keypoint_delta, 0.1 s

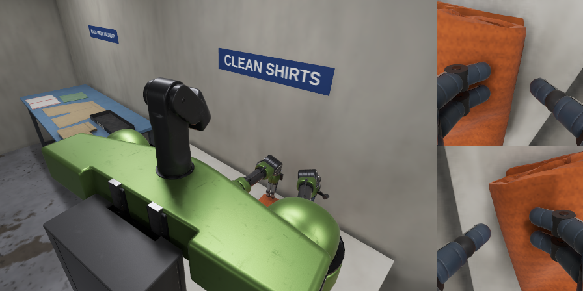R 436 903 968, 2 100 2, -68 3 -73, 34, tips 0 -26 145, 12 25 147, -12 25 147. L 281 902 1076, 1 100 3, 48 -3 88, 35, tips 0 27 145, 12 -25 147, -12 -25 147. Base. Camera 1017, 0 50 87, 100 1 0

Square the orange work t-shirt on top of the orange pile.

R500529501503500502497500496t500500500i500500500m500500500 L501530501502499503497499496t500500500i500500500m500500500 B500500500
